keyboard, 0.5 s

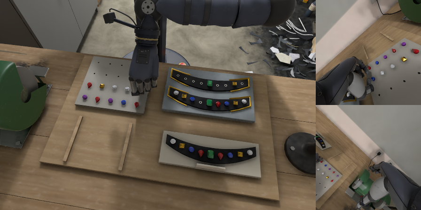R -326 242 411, 0 100 0, 0 0 -100, 96, tips 15 -12 123, 21 106 124, 4 106 125, -13 107 122, -28 104 102. L -56 537 366, -1 100 -5, 15 5 99, 5, tips 18 -33 107, 18 -62 108, 7 -44 74, -10 -40 66, -21 -39 59. Camera 585, 0 87 50, 100 0 0

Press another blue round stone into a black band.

L> f22 x1
